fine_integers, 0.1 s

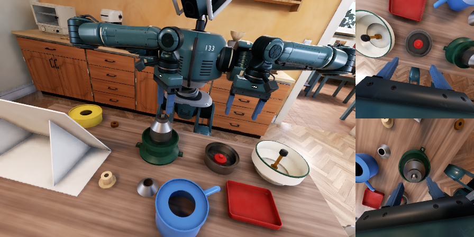R 375 -57 213, 0 -1 -100, -77 -64 0, 58. L 346 207 225, 0 0 -100, 0 -100 0, 82. Base. Camera 852 41 481, -84 -8 -54, -17 98 13
37523,-5725,21336,28394,-13249,129,5820,34646,20709,22486,31395,-10,16,8187,0,0,0

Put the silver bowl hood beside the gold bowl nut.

37558,-5762,21140,28443,-13185,121,5820,34649,20715,22473,31392,-7,16,8187,-6,5,0
